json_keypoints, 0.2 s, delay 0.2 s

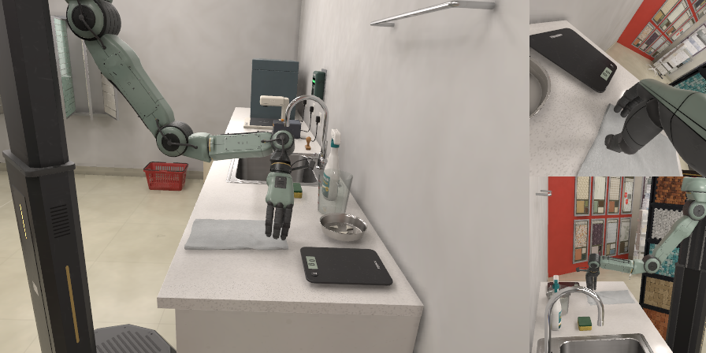R 363 -524 43, -1 5 -100, -75 -66 -2, 52, tips 19 21 148, 27 92 150, 5 92 150, -16 93 146. Camera -399 -1159 543, 69 65 -32, 69 -72 5
{"arm": {"points": [364.1, -530.1, 162.8, 389.9, -500.7, 43.8, 335.5, -548.2, 42.1], "thumb": [19.0, 20.7, 148.4], "index": [27.4, 92.0, 150.2], "middle": [5.3, 92.1, 150.2], "ring": [-16.5, 92.5, 145.7]}}

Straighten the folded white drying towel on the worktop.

{"arm": {"points": [345.2, -527.6, 151.4, 384.1, -497.1, 34.6, 327.1, -555.8, 29.1], "thumb": [19.9, 14.7, 148.9], "index": [27.4, 97.7, 150.2], "middle": [5.3, 97.9, 150.3], "ring": [-16.5, 98.3, 145.7]}}
